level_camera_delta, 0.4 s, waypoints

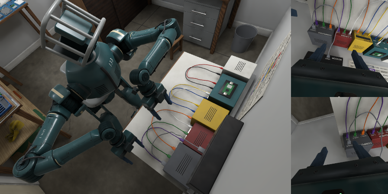R -169 793 144, 39 88 -28, 58 0 81, 80. L -24 692 314, 38 88 -29, 59 1 81, 80. Base. Camera 982, -14 86 48, 99 15 0

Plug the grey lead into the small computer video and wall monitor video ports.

R478495504501500500500 L472499534501500501500 B500500500
